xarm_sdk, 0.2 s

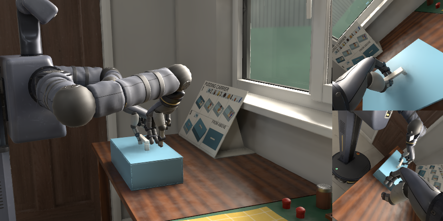R 322 -382 192, 0 0 -100, -2 100 0, 24, tips 15 27 125, 24 66 126, 6 66 125, -10 40 66, -21 39 60. L 397 -108 130, 2 0 -100, -98 18 -2, 10, tips 15 -35 124, 23 -60 125, 7 -60 125, -10 -43 56, -22 -42 51. Base. Camera -189 -1437 508, 45 87 -19, 89 -46 -3
right.set_servo_cartesian([322.1, -382.5, 191.6, -179.8, 0.0, -178.9])
right.set_gripper_position(211)
right.move_thumb(15.0, 27.4, 124.6)
right.move_index(23.7, 66.4, 125.6)
right.move_middle(6.1, 66.0, 125.1)
right.move_ring(-9.7, 40.5, 66.2)
right.move_little(-21.3, 38.9, 59.5)
left.set_servo_cartesian([397.1, -108.0, 130.2, -178.9, 0.0, -100.1])
left.set_gripper_position(89)
left.move_thumb(15.2, -34.8, 124.2)
left.move_index(22.8, -60.1, 124.7)
left.move_middle(6.7, -59.7, 125.3)
left.move_ring(-10.2, -42.5, 56.0)
left.move_little(-21.9, -41.7, 51.0)
base.move(0.0, 0.0, 0.0)

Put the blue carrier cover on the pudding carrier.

right.set_servo_cartesian([322.7, -382.4, 191.4, -179.7, -0.1, -178.9])
right.set_gripper_position(214)
right.move_thumb(15.2, 27.8, 124.5)
right.move_index(23.7, 67.2, 125.7)
right.move_ring(-9.8, 40.6, 65.5)
right.move_little(-20.7, 38.8, 59.4)
left.set_servo_cartesian([397.2, -108.2, 128.1, -178.9, 0.0, -100.1])
left.set_gripper_position(0)
left.move_thumb(14.2, -34.8, 124.2)
left.move_index(22.8, -59.1, 124.7)
left.move_middle(6.7, -58.7, 125.2)
left.move_ring(-10.3, -42.8, 55.6)
left.move_little(-21.2, -40.9, 51.8)
